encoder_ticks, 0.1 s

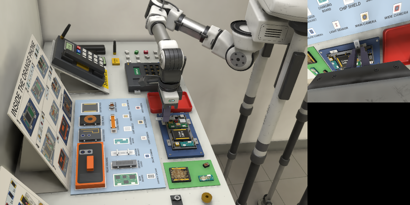R joints 25 104 -83 129 -75 87 92, 509 242 55, -1 0 -100, 22 -98 0, 13. Torso joints 579. Base. Camera 538 1168 777, 1 -81 -58, -100 -7 7
2329,3226,1109,3521,1199,3038,3100,13,579,0,0,2048

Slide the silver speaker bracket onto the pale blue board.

2257,3224,1076,3409,1181,3039,3058,10,579,0,0,2048
